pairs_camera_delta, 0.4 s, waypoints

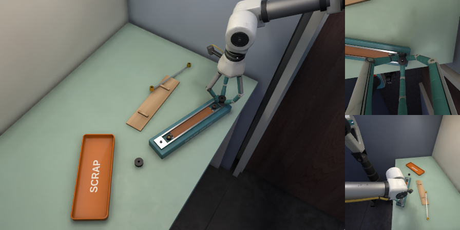R 170 -56 1058, -4 57 82, 95 -23 22, 21, tips 0 -17 199, 14 9 199, -14 9 199. Base. Camera 881, 5 -57 -82

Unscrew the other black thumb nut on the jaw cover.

position x=+0 y=+0 z=-1 rotation rx=+3.2 ry=-37.1 rz=-52.8 grip=-15 thumb thumb_x=+0 thumb_y=+16 thumb_z=-5 index index_x=-18 index_y=-14 index_z=-8 middle middle_x=+21 middle_y=-13 middle_z=-9
